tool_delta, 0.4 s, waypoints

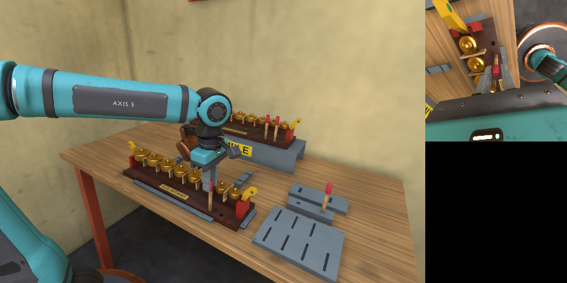R -2 369 530, 0 100 0, -56 0 -83, 22. Base. Camera 479, 1 41 91, 100 -1 0

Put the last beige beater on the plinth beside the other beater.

R500500492499500500500 B500499500
